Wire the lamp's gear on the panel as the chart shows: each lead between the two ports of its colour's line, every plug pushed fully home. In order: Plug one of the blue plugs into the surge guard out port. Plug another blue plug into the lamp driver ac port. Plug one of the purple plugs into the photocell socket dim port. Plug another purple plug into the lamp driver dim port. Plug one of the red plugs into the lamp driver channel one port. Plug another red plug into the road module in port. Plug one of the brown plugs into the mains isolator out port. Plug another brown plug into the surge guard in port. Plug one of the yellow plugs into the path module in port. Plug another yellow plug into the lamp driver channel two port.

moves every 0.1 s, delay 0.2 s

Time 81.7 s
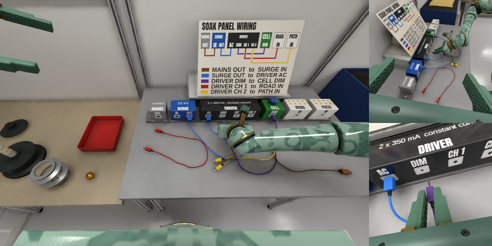C551 R542627349500563577600500501012e607564289 L431533325589539525517522404110e367551252 E500552

hold
hold
hold
R500499501505501500500
R500499502510502500500
R500500502512502500500
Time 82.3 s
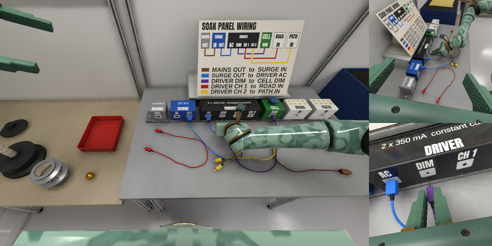C551 R540628351499563578600500502012e606565290 L431533325589539525517522404110e367551252 E500552

R500499502511501500500
R500499501507500500500
R500500500503500500500
hold
hold
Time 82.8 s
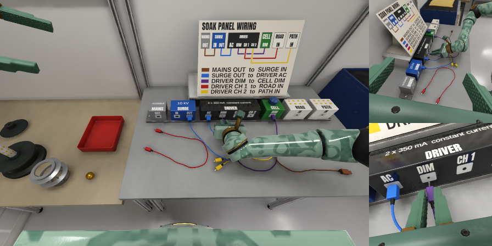C551 R540628352501549587600500499012e605570288 L431533325589539525517522404110e367551252 E500552

hold
R501500501498501500500
R501500503497501500500
R500500505497501500500
R500500505
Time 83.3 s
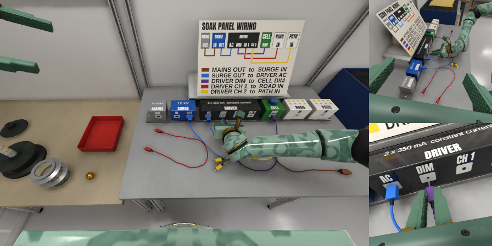C551 R541628353502551586600500498012e604570289 L431533325589539525517522404110e367551252 E500552

R500500505
R501499507
R501499509
R501499511
R501499513
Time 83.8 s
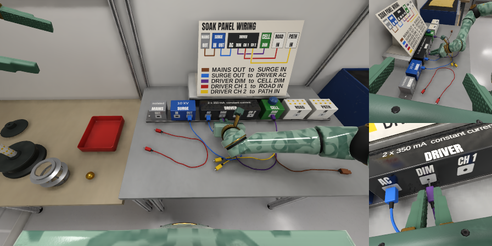C551 R540629355502554584600500498012e604569290 L431533325589539525517522404110e367551253 E500552

R501498515
R501498515
R501498515
R501498515
R501498515
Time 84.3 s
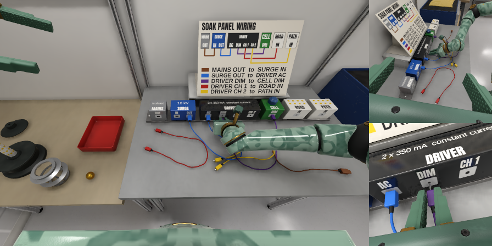C551 R540629357502554584600500498013e603569291 L431533325589539525517522404110e367551253 E500552

R500501501500500500500
R500500500501500500500
hold
hold
hold
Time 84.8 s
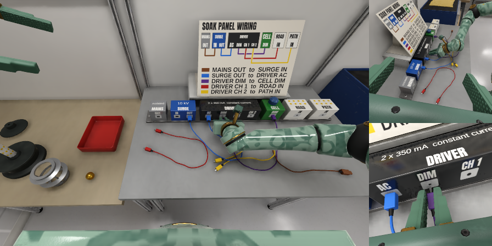C551 R540629356502554584600500498012e603569290 L431533325589539525517522404110e367551252 E500552

hold
R501498499502500500500
R501498497
hold
R500500498
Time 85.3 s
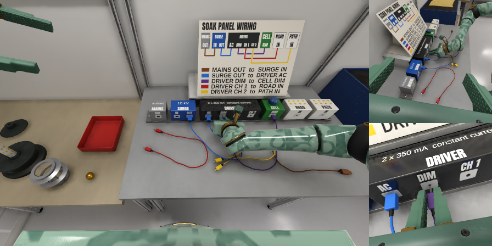C551 R541628356502552585600500498012e603569290 L431533325589539525517522404110e367551252 E500552

hold
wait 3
R500500501502500500500
R500500503504500500500
R500500504505500500500
R500500504505500500500
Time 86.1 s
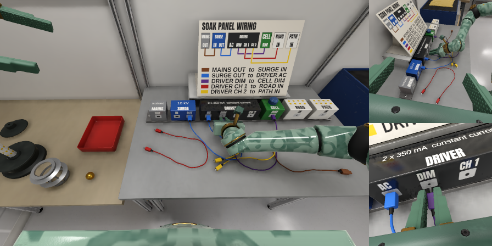C551 R541628356502551586600500497012e603570290 L431533325589539525517522404110e367551252 E500552

R500500505504500500500
R500499507
R500499508
hold
hold
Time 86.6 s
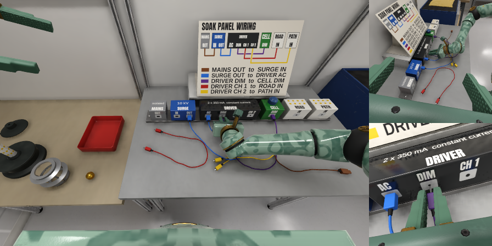C551 R540629357502546589600500497012e602571290 L431533325589539525517522404110e367551253 E500552

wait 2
R500499509497499500500
R500498509492499500500
R501497510490500501500
R501497510492500501500
R501497510497500500500
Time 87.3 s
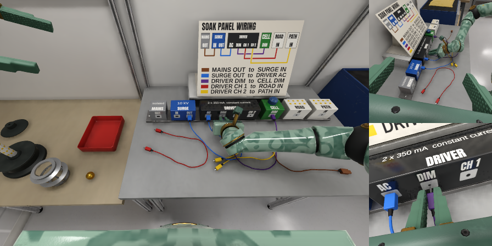C551 R540629357502555584600500498012e603568291 L431533325589539525517522404110e367551253 E500552

hold
R501497510502500500500
hold
hold
R501498510
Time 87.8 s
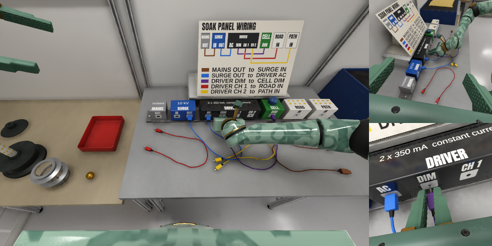C551 R540628358502561579600500498012e603566292 L431533325589539525517522404110e367551253 E500552

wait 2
R501498509505500500500
R501499507507500500500
R501499506508500500500
R500499504507500499500
R500499503
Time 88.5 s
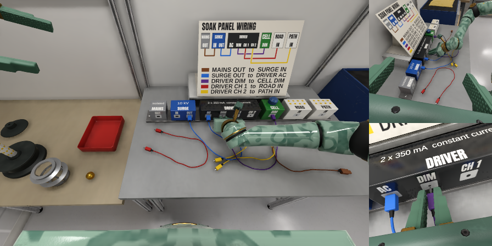C551 R540628358501556583600501498012e603568291 L431533325589539525517522404110e367551253 E500552

R500499503503500500500
R501499502
R501499501
hold
hold
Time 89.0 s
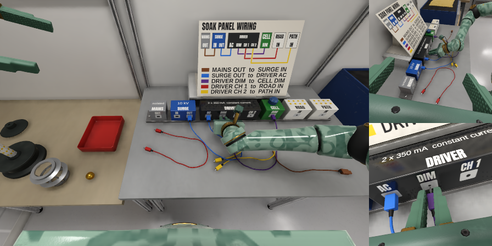C551 R541628357502552585600500498012e603569290 L431533325589539525517522404110e367551253 E500552

hold
R500499501500500500511
hold
hold
R500499500
R500499499
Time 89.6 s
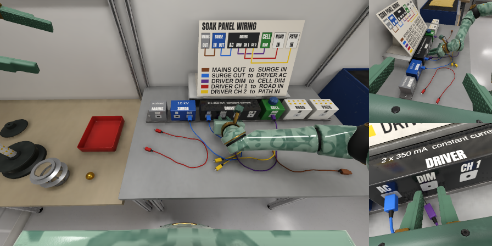C551 R541628357502553585600500498023e603569290 L431533325589539525517522404110e367551252 E500552

R500499497
R500500496
hold
R501500499500500500477
hold
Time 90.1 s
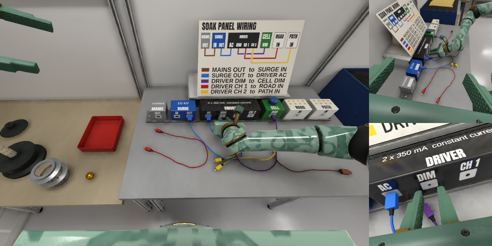C551 R540628356502552585600500498023e603569290 L431533325589539525517522404110e367551252 E500552

hold
R500499500
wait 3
R500500501499500500500
R500499503498500500500
R500499504498500500500
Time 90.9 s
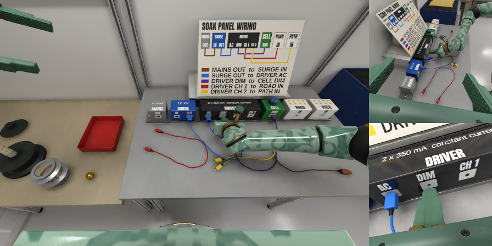C551 R541628356502553585600500498000e604569290 L431533325589539525517522404110e367551252 E500552

R500499503498500500500
R500499503
R500499503
R500499502
R500499501
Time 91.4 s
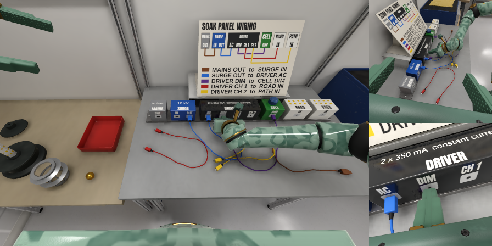C551 R541628358502555583600500498000e603568291 L431533325589539525517522404110e367551252 E500552

hold
R500500500
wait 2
R500500502
R500500503
R500499504
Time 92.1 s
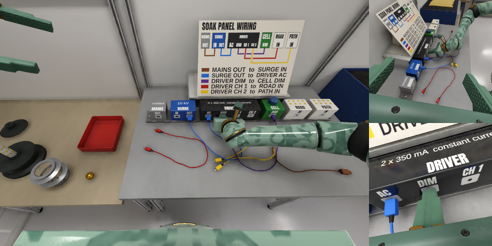C551 R541628359502555583600500498000e603568291 L431533325589539525517522404110e367551252 E500552

R500499504
R500499505
R501499507
R501499508e497496504
hold
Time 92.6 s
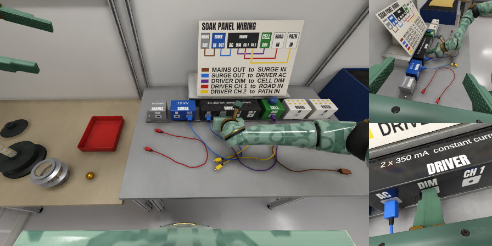C551 R540628361501556583600500498000e602568292 L431533325589539525517522404110e367551253 E500552

R501499509
hold
hold
R500501501500500500500
hold
hold
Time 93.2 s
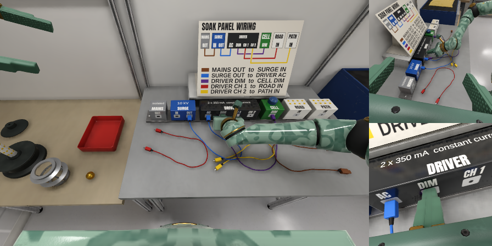C551 R540628361501556583600500498000e602567293 L431533325589539525517522404110e366551253 E500552

R500500502
R500500500
hold
hold
hold
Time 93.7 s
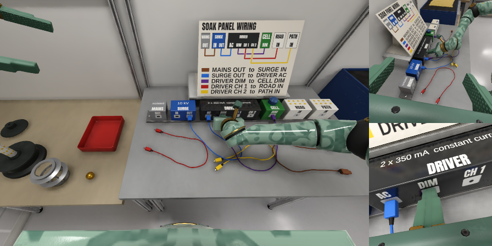C551 R540628360501556583600500498000e602567292 L431533325589539525517522404110e367551252 E500552

hold
R500499500500500500540
hold
R499500500
hold
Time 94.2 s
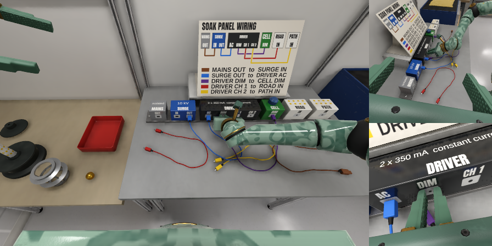C551 R541628360502556583600500498039e602567292 L431533325589539525517522404110e366551253 E500552

hold
hold
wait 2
R501499501500498500500
R501499500499494499500
R499499496498487499500
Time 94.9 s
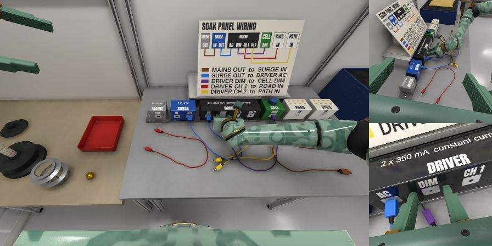C551 R540628360501556583600500499040e603567292 L431533325589539525517522404110e367551253 E500552

R497499489496481500500
R498499485495478500500
R498500484496478499500
R498500484497484499500
R499499486498491500500
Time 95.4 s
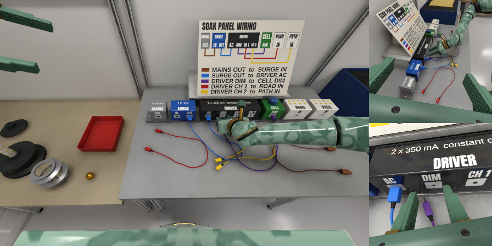C551 R539628355478560577596499528040e612559288 L431533325589539525517522404110e367551253 E500552

R500499492499496500500
hold
R500500499
hold
R499500500500500500490
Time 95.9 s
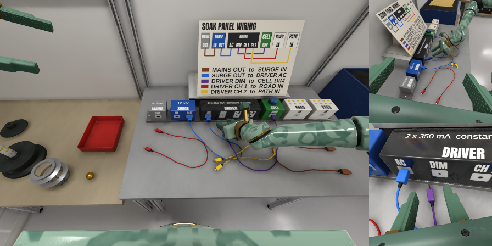C551 R539628351469562573592499539040e614557286 L431533325589539525517522404110e367551252 E500552

R497506503499499500500
R494513506499499501496
R494517506499499501500
R495518504500499500500
R497515502
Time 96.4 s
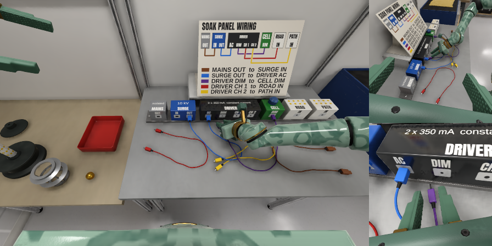C551 R537632352468562571591500540026e611559288 L431533325589539525517522404110e367551252 E500552

R499511501
R500506500
R500502500500500500475
hold
hold
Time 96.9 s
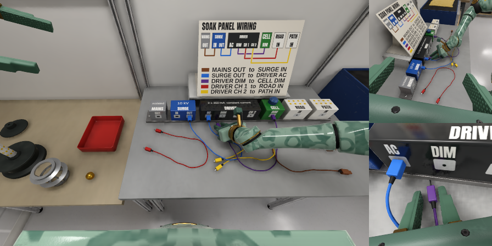C551 R536638353468562571591500541026e609563288 L431533325589539525517522404110e367551252 E500552

hold
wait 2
R500494500
R500487499
R501479498
R501473495500501500500e507481501
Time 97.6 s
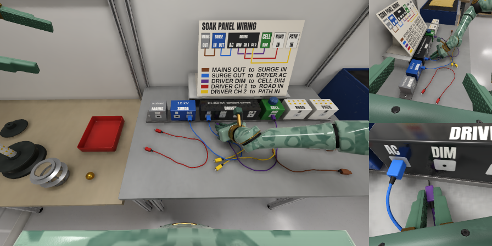C551 R536636353468562571591500541012e610561288 L431533325589539525517522404110e367551252 E500552

R503472492500505500500
R504475489500511500500
R506484487500518500500
R508492488501522500500
R507504497501521499500
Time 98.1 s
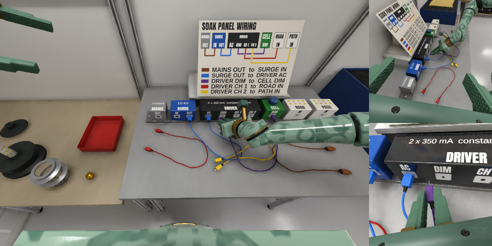C551 R538623350476562574595500531012e613556288 L431533325589539525517522404110e367551252 E500552

R506513506501517499500
R503515509500511500500
R502512508500505500500
R501506505
hold
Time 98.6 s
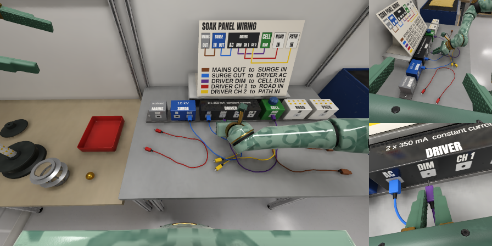C551 R541627351498562578600500502012e606563290 L431533325589539525517522404110e367551252 E500552

hold
hold
R500500502
R499500504501499500500
R499500505
R500500505
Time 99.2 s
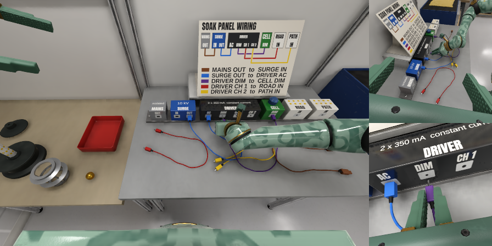C551 R541628352498562578600500502012e606564291 L431533325589539525517522404110e367551252 E500552

R500499505
R500499505
R500499506
R500499506
R500500506
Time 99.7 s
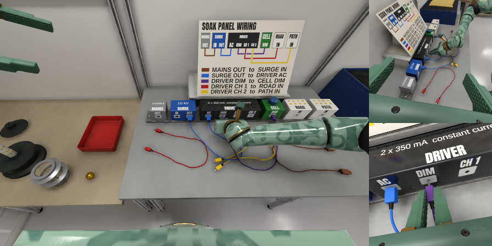C551 R541628355498562579600500503012e605563292 L431533325589539525517522404110e367551253 E500552

R500500507
R500500508
R500500508
R500500510
R500500511
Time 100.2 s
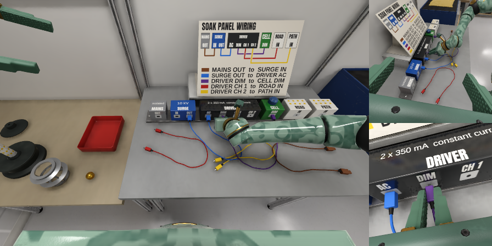C551 R540628357498562578600500503012e604563293 L431533325589539525517522404110e367551253 E500552

R500500512
R500499511
R500499514
R500501502500500500500
R500500502501500500500
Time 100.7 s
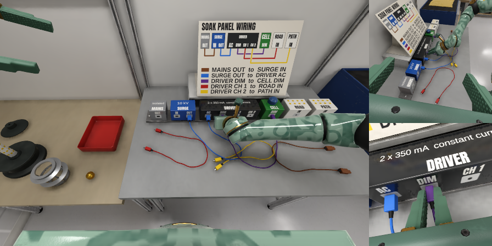C551 R540629359498563578600500503012e603562294 L431533325589539525517522404110e366551254 E500552

hold
hold
hold
hold
R499500502501500500500
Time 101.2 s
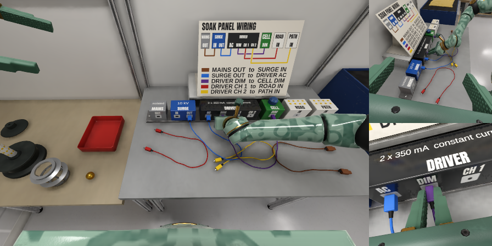C551 R540628358498563578600500503012e604563293 L431533325589539525517522404110e367551253 E500552

R499499501
R499499499
R499499499501500501500
hold
hold
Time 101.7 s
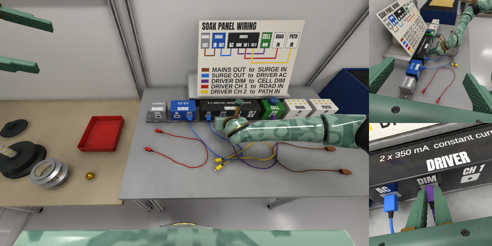C551 R540628358498562578600500502012e604563292 L431533325589539525517522404110e367551252 E500552

hold
R499499499500500500513
hold
hold
hold
R501499499
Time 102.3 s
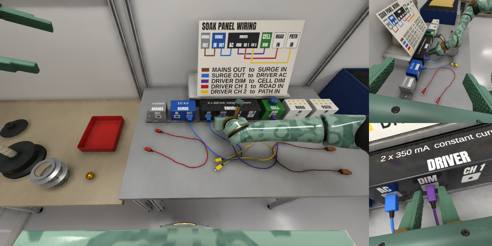C551 R540628358498562578600500502025e604563292 L431533325589539525517522404110e367551253 E500552

R501495496
R500488492500499500512
R498479483500497500500
R493473475500493500507
R477478477500485500500
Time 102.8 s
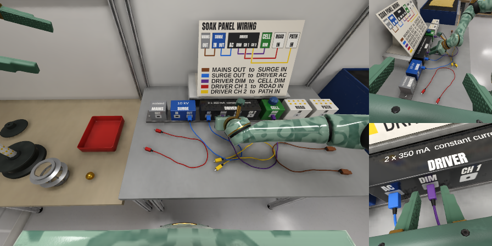C551 R540623354496562578600500504037e607561291 L431533325589539525517522404110e367551252 E500552

R459485484501476500500
R443493491501471500500e487488514
R436497497500469500500
R432501499500468500500
R433504499500468501500
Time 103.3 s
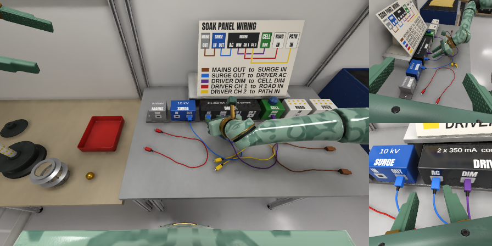C551 R518616346465561571590499544040e604555295 L431533325589539525517522404110e367551252 E500552

R434507498500469501500
R436509498500469501500
R440515498500471501500
R447521497500474501500
R461522498500482501500
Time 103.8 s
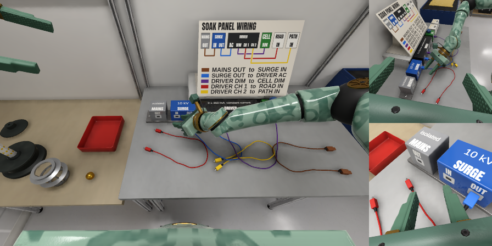C551 R484621344432560543553500585040e583552306 L431533325589539525517522404110e367551252 E500552

R476518499500491500500
R490510499
R497504499
hold
hold
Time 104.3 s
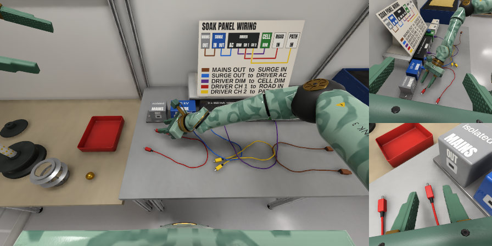C551 R473629343426560531538500593040e571555307 L431533325589539525517522404110e367551252 E500552

R495504500500497500493
R490510501500494501486
R487515501500493501500
R489516500501494500500
R493514500
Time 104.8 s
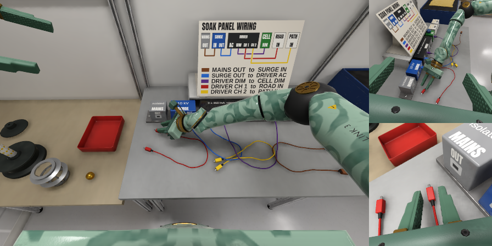C551 R469633343423559525532500595026e567558307 L431533325589539525517522404110e367551252 E500552

R497510500
R499505500
R500501500500500500474
hold
hold
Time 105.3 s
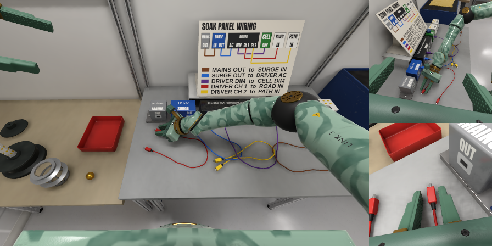C551 R467638343423559524529499596012e563562306 L431533325589539525517522404110e367551252 E500552

hold
hold
hold
R501494499
R501485497
R503473492
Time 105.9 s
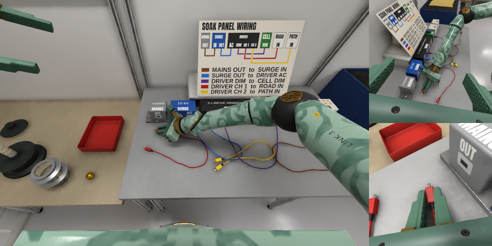C551 R467637343423559524529499596012e563561306 L431533325589539525517522404110e367551252 E500552

R505463485
R509458473499500500500
R513458463
R515461457499500501500
R516462455
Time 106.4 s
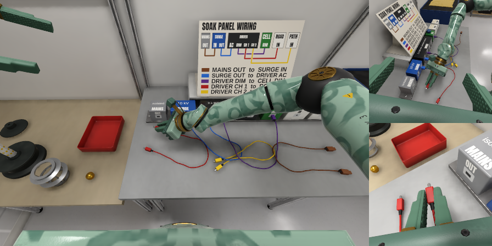C551 R471619333423559524529499596012e574545309 L431533325589539525517522404110e367551252 E500552

R518464456e529479493
R523466460e531481490
R533472473500501502500e540486485
R544478486501504505500e552497476
R548483496503509510500e565524463
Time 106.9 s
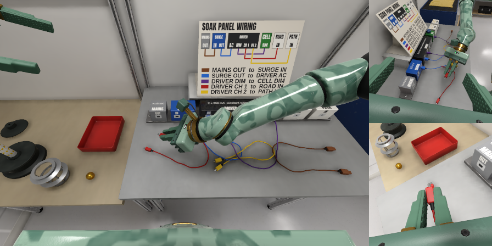C551 R484601313422558525530500595012e592535304 L431533325589539525517522404110e367551253 E500552

R548486501507514515500e566546450
R549493503510519518500
R554499504511523518500
R559507504512525515500
R563513505511527512500
